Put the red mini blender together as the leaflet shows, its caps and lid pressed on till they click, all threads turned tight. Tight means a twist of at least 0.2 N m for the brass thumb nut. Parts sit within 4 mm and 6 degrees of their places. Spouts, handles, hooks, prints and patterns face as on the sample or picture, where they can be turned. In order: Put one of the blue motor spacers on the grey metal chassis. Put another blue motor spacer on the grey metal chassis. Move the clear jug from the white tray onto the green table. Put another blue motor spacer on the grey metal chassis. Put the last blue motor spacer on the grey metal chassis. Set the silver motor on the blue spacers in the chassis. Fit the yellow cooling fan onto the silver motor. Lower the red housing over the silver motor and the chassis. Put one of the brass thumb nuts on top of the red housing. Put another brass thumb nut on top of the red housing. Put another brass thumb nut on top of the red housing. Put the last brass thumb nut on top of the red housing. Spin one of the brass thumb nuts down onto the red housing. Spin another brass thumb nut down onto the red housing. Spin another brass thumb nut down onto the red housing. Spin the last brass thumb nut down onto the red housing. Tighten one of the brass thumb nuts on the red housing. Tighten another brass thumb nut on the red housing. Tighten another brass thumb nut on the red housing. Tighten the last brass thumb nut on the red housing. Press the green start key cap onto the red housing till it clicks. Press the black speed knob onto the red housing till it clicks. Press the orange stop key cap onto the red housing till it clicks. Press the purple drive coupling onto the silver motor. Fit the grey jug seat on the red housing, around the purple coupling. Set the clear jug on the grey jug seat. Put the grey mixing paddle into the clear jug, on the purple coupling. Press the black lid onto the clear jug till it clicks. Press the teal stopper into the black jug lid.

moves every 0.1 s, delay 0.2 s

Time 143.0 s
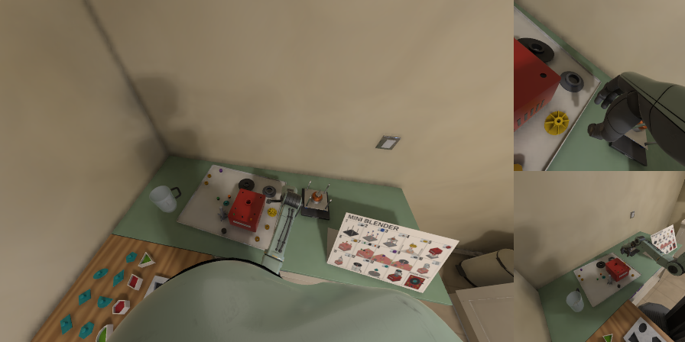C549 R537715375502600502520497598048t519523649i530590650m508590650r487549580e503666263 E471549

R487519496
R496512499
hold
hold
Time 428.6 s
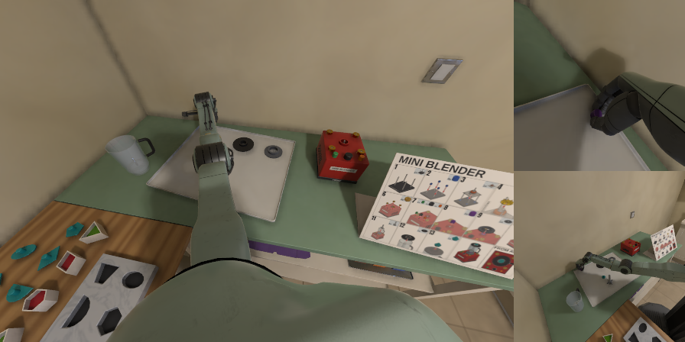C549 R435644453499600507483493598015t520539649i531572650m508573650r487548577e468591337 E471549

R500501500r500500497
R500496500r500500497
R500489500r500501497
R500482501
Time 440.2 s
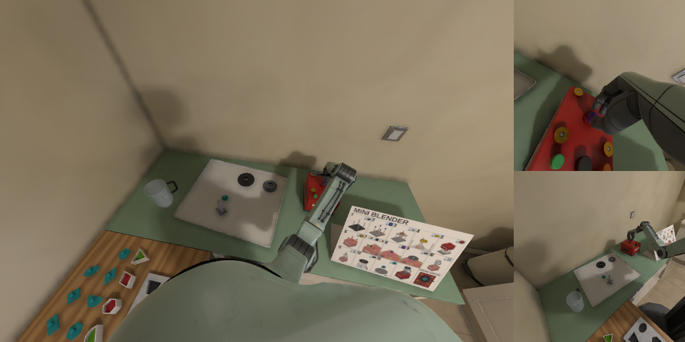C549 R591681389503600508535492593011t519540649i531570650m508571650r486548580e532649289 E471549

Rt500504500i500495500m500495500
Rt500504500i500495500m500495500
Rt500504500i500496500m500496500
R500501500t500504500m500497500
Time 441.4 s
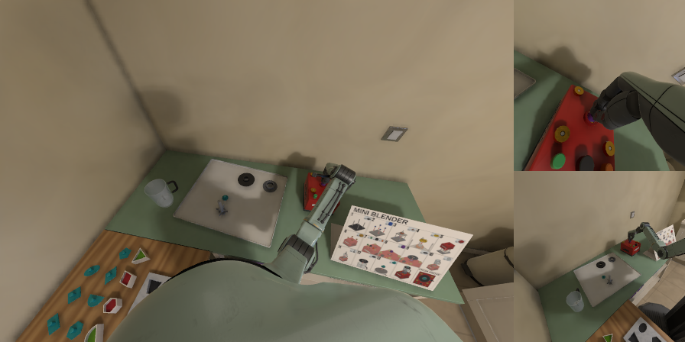C549 R592683390504600509535490593000t519551647i530558649m507558648r487548575e532649290 E471549

R499518500r500501497
Rr500501497
R499514500r500501497
R499510500
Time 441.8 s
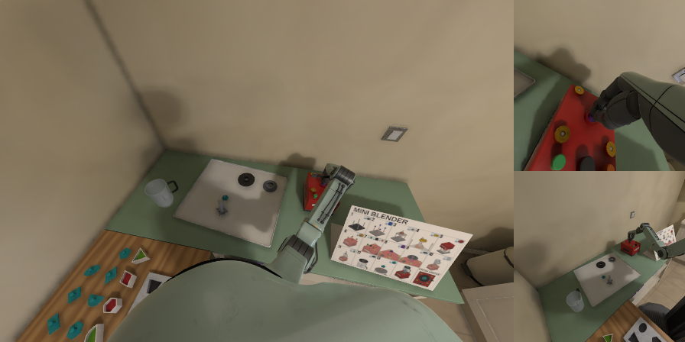C549 R592684390504599510536490593000t519551647i530557649m507557648r486549571e532649290 E471549

R499506500r500501498
R499502500r500502499
hold
R499502500
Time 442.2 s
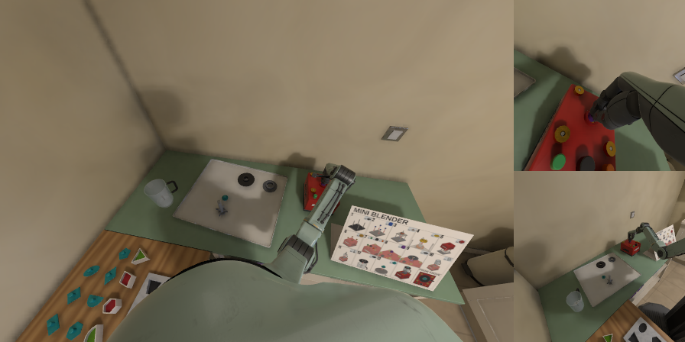C549 R591684389503600509536491593000t519551647i531558649m507558648r486551568e532649289 E471549

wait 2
R499499500t506538479i494483491m499484490r500499501
R499496500t504520490i498495496m500495495r500498505
Rt501498499i500508500m501508500r500499506
R500498500t500489502i499514502m501512502r500497509
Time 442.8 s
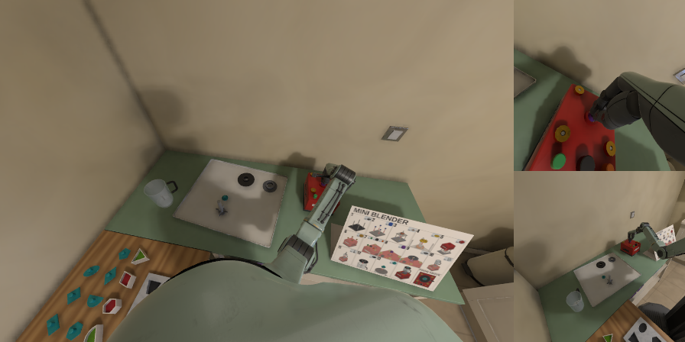C549 R591683389503600508535491593000t519552647i531558649m507558648r486552568e532649289 E471549

Ri499509501r500498508
hold
Rt500501500i500497499m500498500
Rt500506500i500495500m500495500
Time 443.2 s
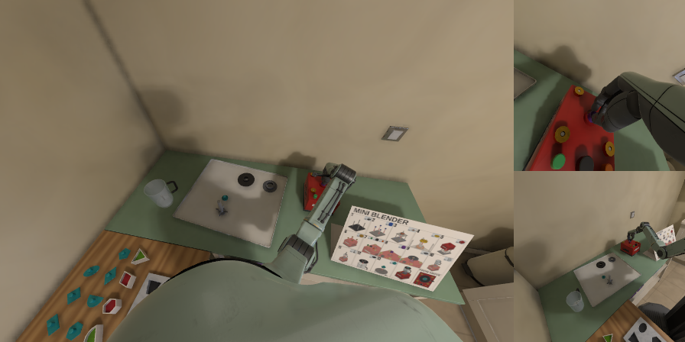C549 R591682389503600508535491593006t520544648i531570650m508569650r487548578e532649289 E471549

R499501499m500494500
R499504499t500505500i500496500m500495500
R500506500t500501500i500499500m500499500
R500506500t501505498i499497499m500497498r500500499
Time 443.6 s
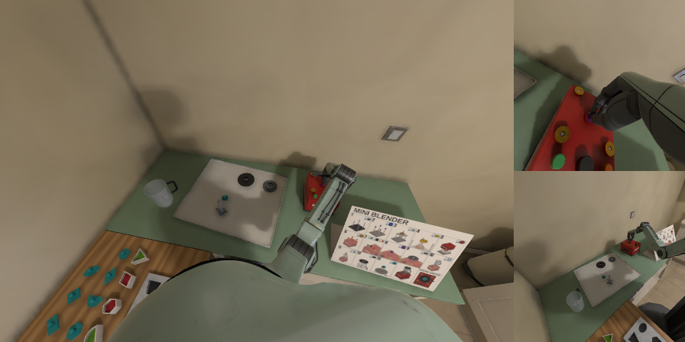C549 R591683389503600508535492593000t519547649i531566650m508566650r487548580e532649289 E471549

R500507500t501510496i499495498m500496498r500500496
R500508500t501513496i499494498m499495498
R500507499r500500496
R500504499r500500497
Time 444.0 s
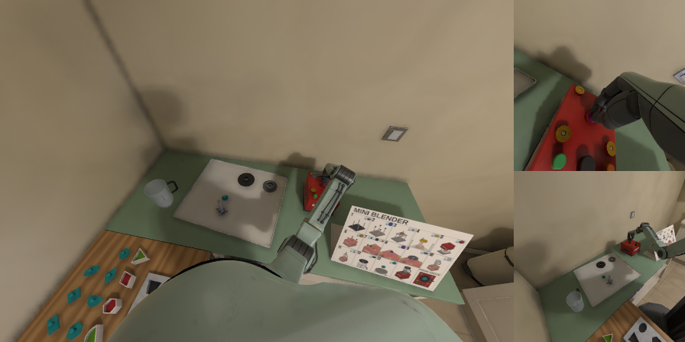C549 R591684389503600509535491593000t520550648i530564650m508562649r487548578e532649289 E471549

R500502499m500496498r500500497
Rt501510496r500501497
Rr500501497
Rr500501497
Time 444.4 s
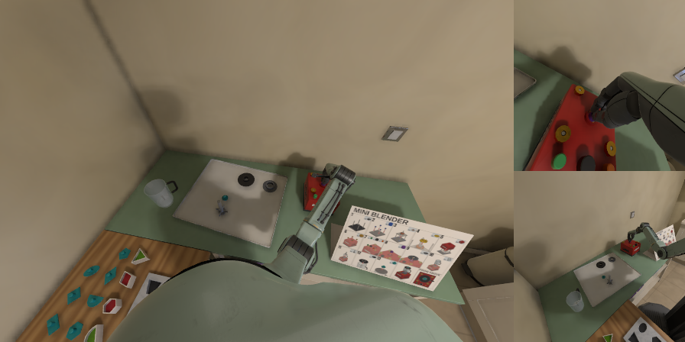C549 R591684389503600508535491593000t520551648i531563650m508562649r487548574e532650289 E471549

Rr500501497
R499500500
R498492500t500498499i500504500m500506500r500500501
R494484502t499478502i501518502m501523502r500499506
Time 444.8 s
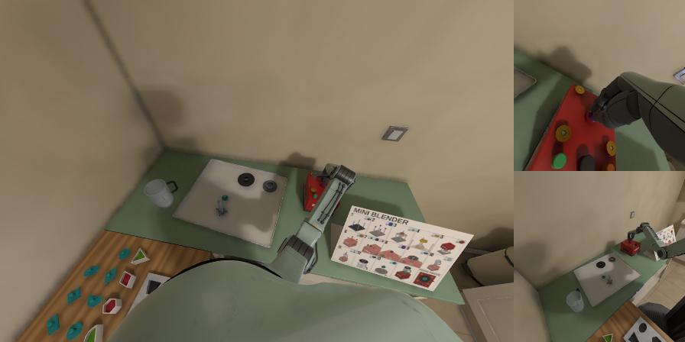C549 R591684389503600508535491593000t520552648i531563650m508562649r486550570e532650289 E471549

R480487506t499464501i501528501m501529501r500499507
R465498510499500500500t500468501i500527500m500527500r500499507
R458507512498500500500i499518499m499516500r500499506
R458511513498499501500
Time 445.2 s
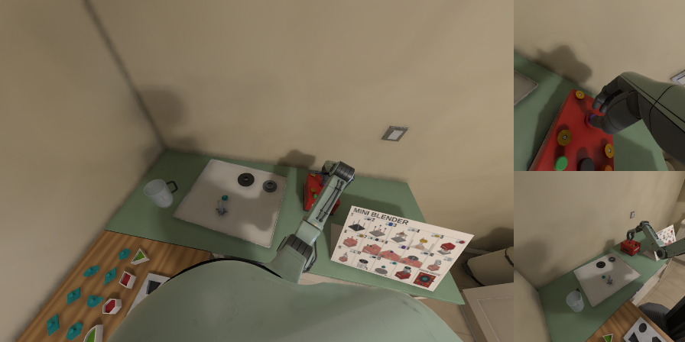C549 R587679390503600508535491593029t519533649i532580651m509582650r487549574e530650289 E471549

R458513512498499501500
R458513512
R457513512499500501500
R457513512498500501500
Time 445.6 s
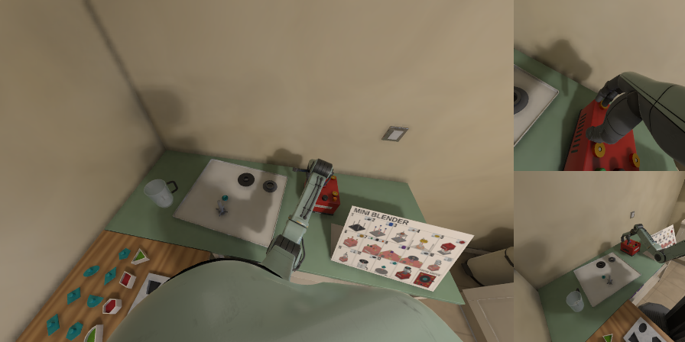C549 R568683395502600505535494594064t520515649i531597650m508598650r487548580e521652290 E471549

R458512512
R458513512499499501500
R458513512499499501500
R458513512
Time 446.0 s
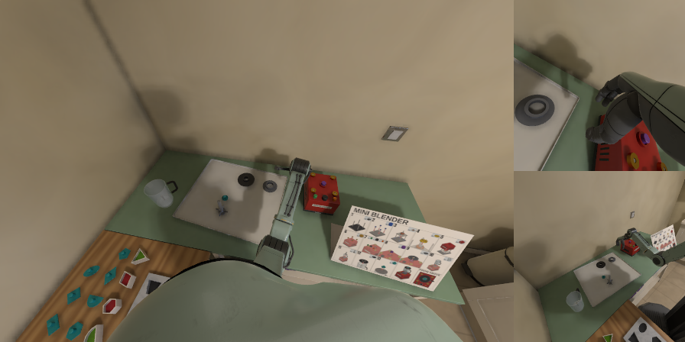C549 R550689400502600503535496594064t520515649i531598650m508598650r487548580e513654291 E471549

R458515512499500501500
R460518511498500501500
R469522509
R480526506
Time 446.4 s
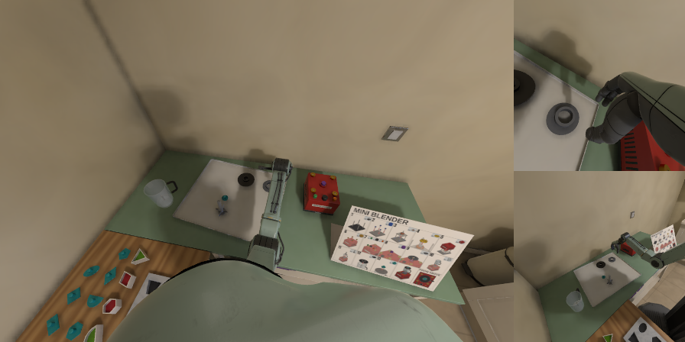C549 R531695406501600501534499594064t520515649i531598650m508598650r487548580e506654293 E471549

R490526503
R496521501
R500512500
hold
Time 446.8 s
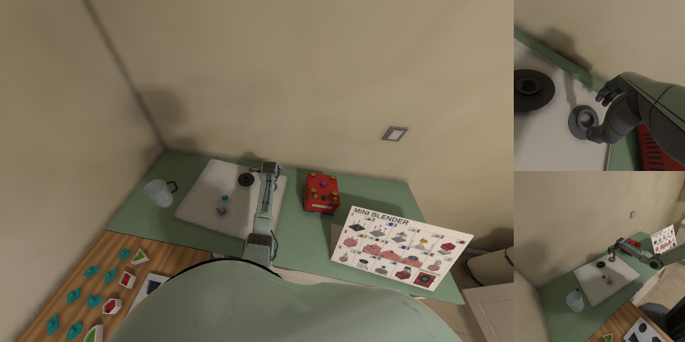C549 R521707409500600500534500594064t520515649i531598650m508598650r487548580e502654294 E471549

R500500499
hold
hold
hold
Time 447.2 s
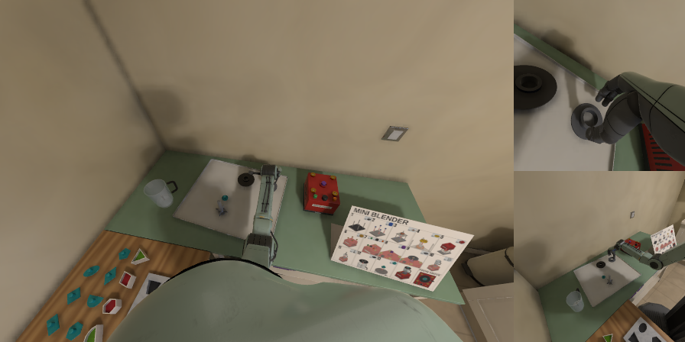C549 R521709409500600500534500594064t520515649i531598650m508598650r487548580e502654293 E471549

R501507500500499500500
R501514500
R500516500
R500513500
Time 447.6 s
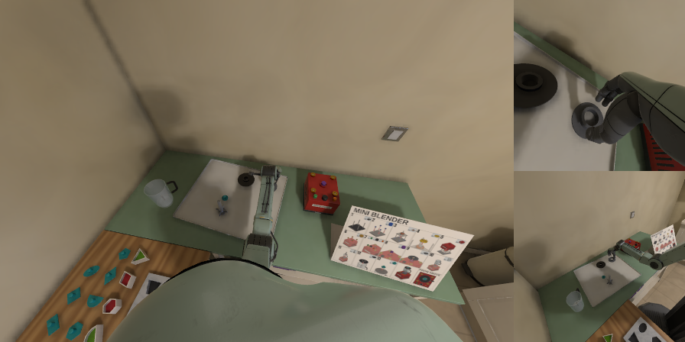C549 R521711409500600500534500594064t520515649i531598650m508598650r487548580e502654293 E471549

R500511499
R500509500500500500500
hold
R500501500
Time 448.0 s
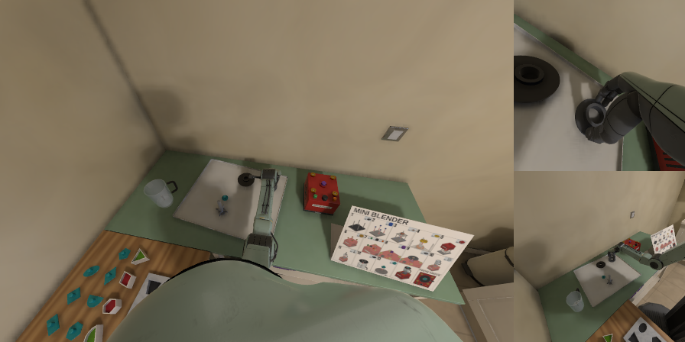C549 R521717408500600500533500594064t520515649i531598650m508598650r487548580e502654293 E471549

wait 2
Rt500506500i500497500m500496500
Rt500510500i500493500m500493500
Rt500512500i500490500m500490500
Rt499500500i500489500m500489500
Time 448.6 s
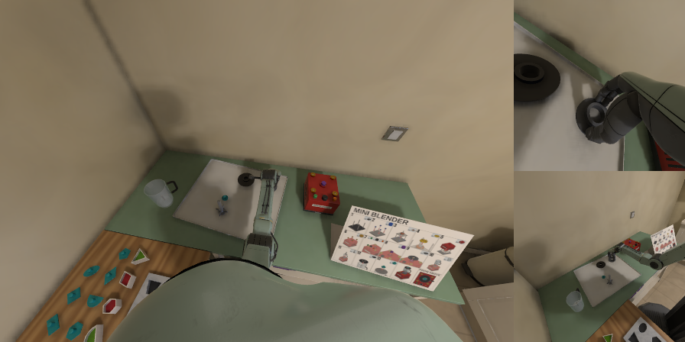C549 R521718409500600500533500594059t520518649i531596650m508596650r487548580e502654293 E471549

Rt500504499i500498499m500498499r500500499
Rt500507499m500499499r500501497
Rt501514498i500499499m500498499r500500497
R500501500i500496500r500500497
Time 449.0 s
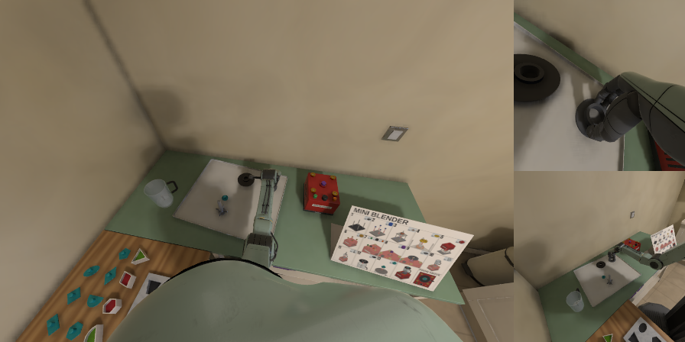C549 R521717409500600500533500594050t519519649i531588650m508588650r487548580e502654294 E471549

Rt501511499i499494500m500494499r500500497
Rt501512498r500501497
R500498500t501513498i499493499m500493498r500501497
R500492500t501514498m500493498
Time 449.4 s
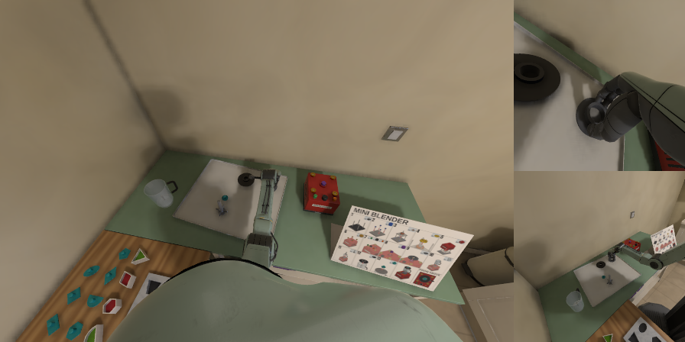C549 R521718409500600500533500594049t520522648i531590650m508590650r487548576e502654294 E471549

R500486500t501515498i499492499m500492498r500501498
R500482500t501516497
R500484500t501517497i499492499m500492498r500501498
R500491500t501518497i499491499m500491498
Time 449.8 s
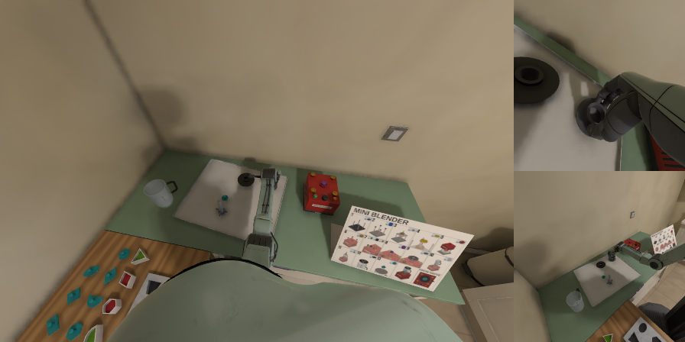C549 R521714408500600500534500594048t520522649i531590650m508590650r487550573e502654293 E471549

Rt501519496i499491498
Rt501520496i499490498m500490497r500500499
Rt502521496
R500493500t502522495i499489498m500489497r500500499
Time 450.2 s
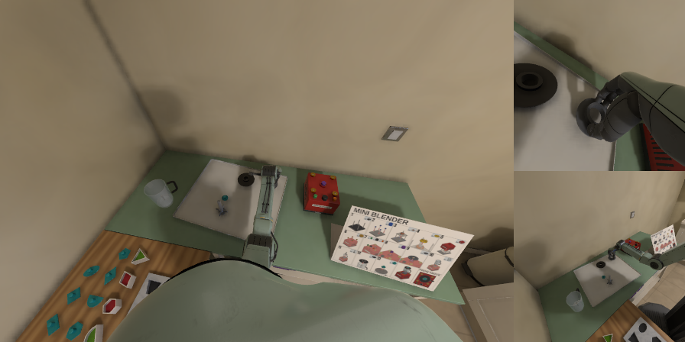C549 R521710408500600500533500594048t520523649i531590650m508590650r487551571e502654293 E471549

R500481500t502523495r500501499
R505468499t502524495i499488498m500488497r500501498
R513458497500501501500t502525495
R524458494500502501500t502526495
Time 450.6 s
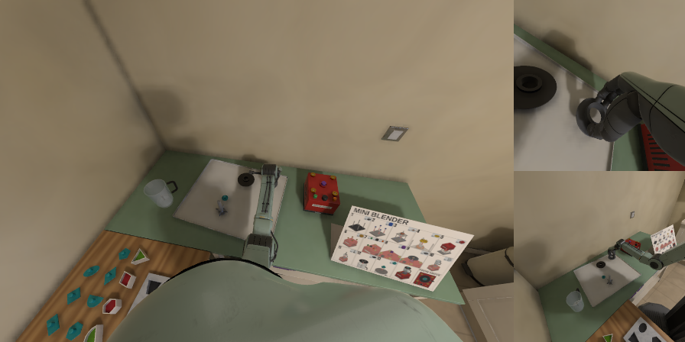C549 R521707408500600500533500594048t520523648i531590650m508590650r486551570e502654293 E471549

R536466491499503500500
R545476488499503500500
R548482487500504501500
R549486487500504501500
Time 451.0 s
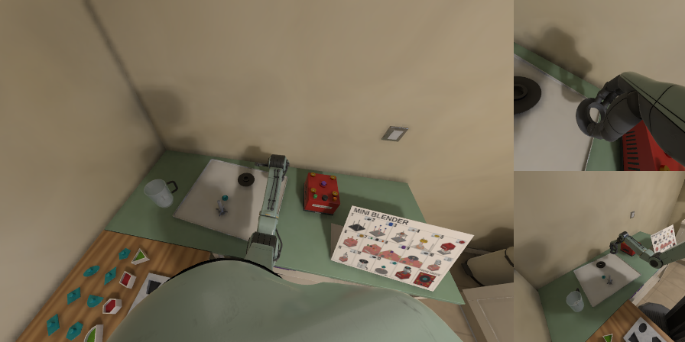C549 R531690406500600500536500593047t520523649i531590650m508590650r486551568e507653294 E471549

R550487487500504500500
R550486486500504500500
R550486487500504500500
R550486487500504500500
